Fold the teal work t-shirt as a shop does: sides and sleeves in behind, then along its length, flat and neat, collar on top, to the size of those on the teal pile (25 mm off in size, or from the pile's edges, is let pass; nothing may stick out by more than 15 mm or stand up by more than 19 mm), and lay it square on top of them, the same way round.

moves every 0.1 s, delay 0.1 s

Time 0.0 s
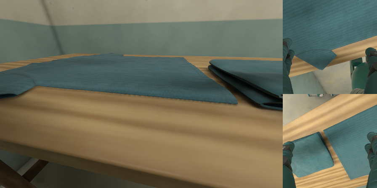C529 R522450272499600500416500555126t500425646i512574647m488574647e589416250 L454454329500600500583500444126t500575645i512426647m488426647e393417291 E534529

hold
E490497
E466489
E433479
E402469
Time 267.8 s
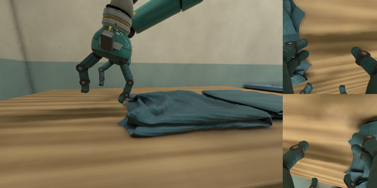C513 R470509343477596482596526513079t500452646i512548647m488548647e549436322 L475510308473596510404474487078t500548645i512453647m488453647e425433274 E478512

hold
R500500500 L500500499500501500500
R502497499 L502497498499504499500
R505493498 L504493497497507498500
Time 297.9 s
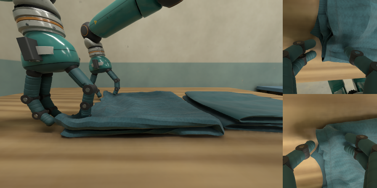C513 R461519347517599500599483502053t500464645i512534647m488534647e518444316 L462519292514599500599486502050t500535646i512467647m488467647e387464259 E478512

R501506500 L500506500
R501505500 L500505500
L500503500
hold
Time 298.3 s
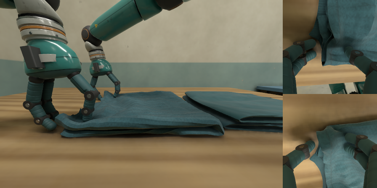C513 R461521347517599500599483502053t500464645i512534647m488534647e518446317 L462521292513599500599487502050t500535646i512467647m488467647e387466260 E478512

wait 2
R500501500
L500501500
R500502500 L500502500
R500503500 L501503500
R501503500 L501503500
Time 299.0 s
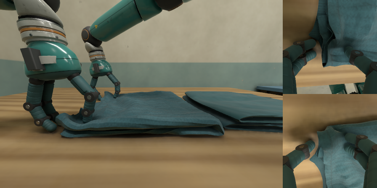C513 R461522347517599500599483502053t500465645i512535647m488534647e518446317 L462522292513599500599487502050t500535646i512467647m488467647e387466260 E478512

R501503500 L500503500
Lt500499500
hold
R501504500
hold
R501503500t500499501 Li500499500m500499500
Ri500499500 L500502501
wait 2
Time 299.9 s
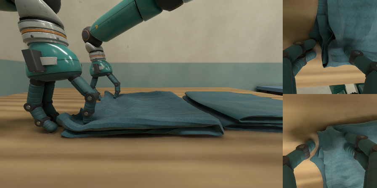C512 R461522347516599500599484502053t500465645i512535647m488534647e518446317 L462522292513599500599487502050t500534646i512467646m488467646e387466260 E478512

Rt500505500i500495500m500495500 L500502500500500499500t500495500i500504501m500504501
R502504500500500498500 L501502500500500498500i500504500m500504500
R503504500t500505500i500495500m500495500 L503502500500500498500t500495500i500505500m500505500
R504503500500500498500t500505500i500495500m500495500 L503503500500500498500t500495500i500505500m500505500
R505503501500500497500t500505500i500495500m500495500 L503502500500500498500t500495500i500505500m500505500
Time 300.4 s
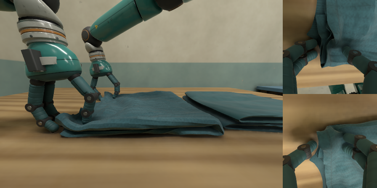C512 R461522347516599501599484502046t500468645i512531647m488530647e518446317 L462522292514599500599486502043t500530646i512470646m488470646e387467260 E478512

R505503501t500505500i500495500m500495500 L503503500500500498500t500495500i500505500
R504503500500500498500t500505500i500495500m500495500 L503503500500500498500t500495500i500505500m500504500
R504503500500500498500t500505500i500495500m500495500 L503502500t500494500i500505500m500504500
R504503500500500497500t500505500i500495500m500495500 L503503500i500504500m500504500
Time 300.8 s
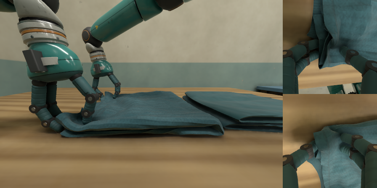C512 R463522347519598501598481502035t500473645i512526647m488525647e518446317 L464522292517599501599483502033t500525646i512475646m488474646e387467260 E478512

R504503500t500505500i500495500m500495500 L503503500500500498500t500494499i500505500m500504500
R504503501500500497500t500504500i500495500m500495500 L503503500t500494499m500504500
R504503501500500496500t500504500i500495500m500495500 L503503500500500498500i500504501m500504501
R503503500500499496500t500504500i500495500m500495500 L503503500500500497500t500495500i500505500m500504500
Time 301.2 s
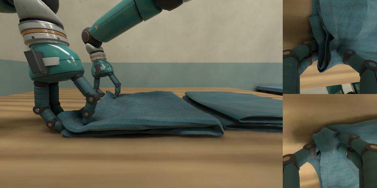C512 R464522347521598501598479502026t500478645i512522647m488520647e517446317 L465522292519598501598481502025t500521646i512479646m488479646e387468260 E478512

R504504500499500496500t500504500i500494500m500494500 L502503500499500496500t500496500i500505500m500504500
R504503501499500496500t500504501i500494500m500494500 L503503500499500496500t500495500i500505500m500505500
R504503501500500496500t500504500i500494499m500494499 L503503500500500497500t500495500i500505500
R504504500500500496500t500505500i500493499m500494499 L503503500500500497500t500495500i500505500m500504500
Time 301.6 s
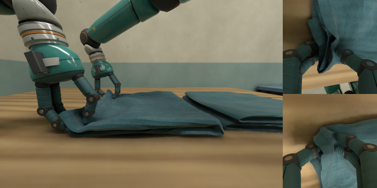C512 R465522347527596501596473502016t500482645i512517647m488514647e515447316 L466522292524597501597476502015t500517646i512484647m488484646e386469259 E478512

R504504500500500496500t500505500m500494500 L503503500500500497500t500494500i500505500m500505500
R504503501t500501500i500494500 L503502500499501497500t500499500i500506500m500505500
Ri500494500m500494500 Lt500499499i500506500m500505500
R502504501500500499500i500493499m500492499 L501503500500500500500i500507499m500506499
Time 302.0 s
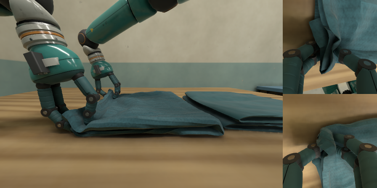C512 R466522347531595501595469502010t500485646i512514647m488510648e513448315 L467522292528596501596472502010t500514647i512487647m488487647e385470258 E478512

Ri500492499m500492499 Li500507499m500507499
Ri500496499m500492499 L501503500i500507499
R501504501t500506498i500493497m500494497 L501503500t500498499i500507499m500506499
Rt500512496i500489495m500489495 Li500507499m500507499
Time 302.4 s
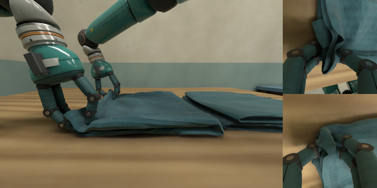C512 R467522347532595501595468502009t500483646i512512648m488507649e513448315 L467522292528596501596472502008t500516646i512491648m488491647e385471258 E478512

Rt500518492i500485493m500486492 Li500502499m500507499
Rt500517493 Lt500497499m500507499
R501503500 Lt500494498i500505498m500504498
Lt500489496i500510496m500508496
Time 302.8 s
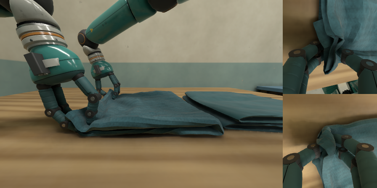C512 R467522347532595501595468502005t500485645i512510647m488506647e513448315 L467523292528596501596472502008t500518646i512492648m488494648e385471258 E478512

Lt500483493i500514494m500512494
Lt500482492i500514493m500513493
Lt500483493
Li500513494
hold
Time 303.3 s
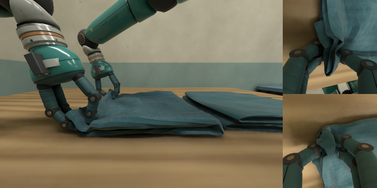C512 R467522347532595501595468502005t500485645i512509647m488506647e513448315 L467523292528596501596472502004t500516646i512495647m488494647e385471258 E478512

R501502501 L500501499
R501500501499500502500 L501499500499500501500
R502497500499500503500 L501496500499500502500
R503495500500500503500 L502494500m500512494
R503493500500500504500 L502493500500500503500
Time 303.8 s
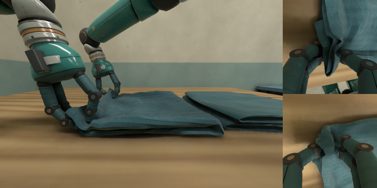C513 R467521347529596501596471502005t500485645i512508646m488505647e515447316 L468521292527596501596473502004t500516646i512495647m488495647e385470258 E478512

R502492500499500505500 L502492500500500504500
R503491501499500505500 L503491500499500503500
R503492501500500504500 L503491500499500503500
R503492500500500504500 L503492500500500504500
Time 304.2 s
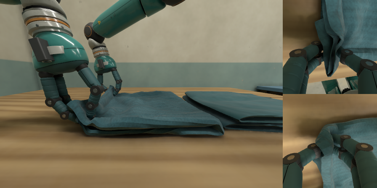C513 R468517347523597500597477503004t500485645i512508646m488506647e520443317 L468518292522598500597478502004t500516646i512495647m488495647e388467261 E478512

R503492500500500504500 L503492500500500504500
R503493500500500504500 L503493500500500503500
R502495500500500503500 L503494500500500503500
R502497500500500502500 L502497500
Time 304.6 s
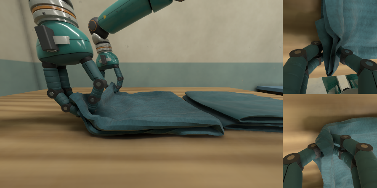C513 R469514347517599500599483503004t500485645i512508646m488506647e526440318 L470514292517599500599483502004t500516646i512495647m488495647e391464264 E478512

hold
hold
hold
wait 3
R501497500500500501500 L501497500500500501500
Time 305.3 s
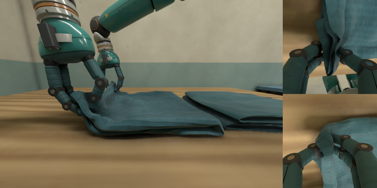C513 R469514347516599500599484503004t500485645i512508646m488506647e527439319 L470514292516599500599484502004t500516646i512495647m488495647e392463264 E478512

R503494501 L503494500
R505492501500500502500 L505492500500500502500
R505491500500500502500 L505491500500500502500
R506489500500500502500 L506489500500500502500
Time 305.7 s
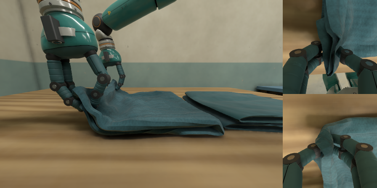C513 R471511347514599500599486503004t500485645i512508646m488505647e530438319 L471511292514599500599486502004t500516646i512495647m488495647e394461266 E478512

R506488500500500503500 L506488500500500503500
R506487500499501503500 L507487500500500503500
R506486501499501503500 L507485501500500503500
R506485501500500503500 L506484500500500504500
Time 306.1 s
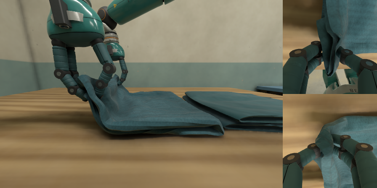C513 R473506347510600499600490502004t500485645i512507646m488505647e535434319 L474506292510600500600490502004t500516646i512495647m488495647e398457268 E478512

R506484500500500504500 L506484500500500504500
R506483500500500504500 L506483500500500504500
R505481500500500504500 L505481500500500504500
R504481500500500504500e512489496 L504481501500500504500
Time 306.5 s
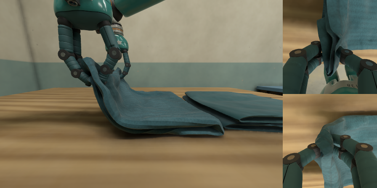C513 R476499347504600500600496502004t500486645i512507646m488505647e541431319 L476498292504600500600496502004t500516646i512495647m488495647e403452271 E478512

R504481500500500504500 L504481500500500504500
R504480501500500504500 L504480500500500504500
R503480501499500505500 L504480500500500505500e512480500
R502480500499500505500 L503480500500500505500e512474497
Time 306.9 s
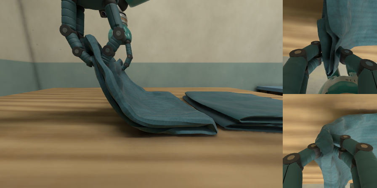C513 R478490348497600500600503502004t500486645i512507646m488505647e546427317 L478490292498600500600502502004t500516646i512495647m488495647e409445272 E478512

R502480500500500504500 L501480500500500504500e511473495
R501480500500500504500 L501480500500500504500e510477495
R501481500500500504500 L500481500500499504500e509478494
R501482500500500504500 L500482501500500504500e510477493
